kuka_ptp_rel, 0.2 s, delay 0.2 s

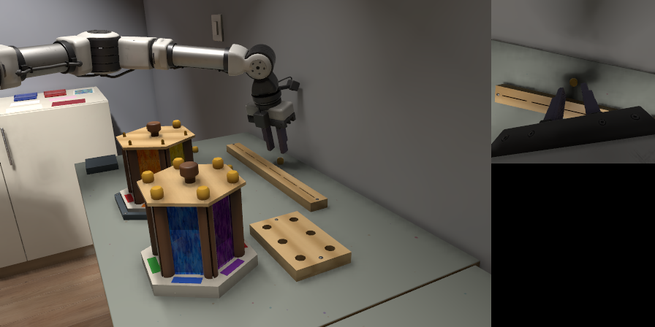R joints -46 91 97 72 100 76 119, 899 142 51, 21 14 -97, 54 -84 0, 30. Torso joints 624. Base. Camera 551 -798 388, 25 90 -35, 96 -29 -5

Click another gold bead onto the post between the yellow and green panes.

PTP_REL {A1 0.05, A2 -0.01, A3 0.03, A4 -0.09, A5 -0.02, A6 -0.02, A7 0.04}
